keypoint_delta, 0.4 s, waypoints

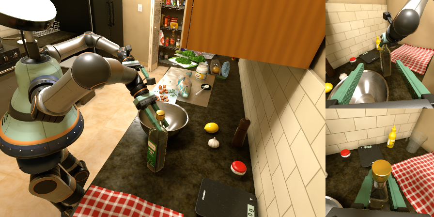R 36 467 577, 59 58 -56, -69 0 -73, 27. L -68 413 818, 47 24 -85, -88 0 -48, 79. Camera 715, 5 56 83, 100 -8 0

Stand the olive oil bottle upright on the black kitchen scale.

R560470461482500479519500518 L498499500502500500502500501
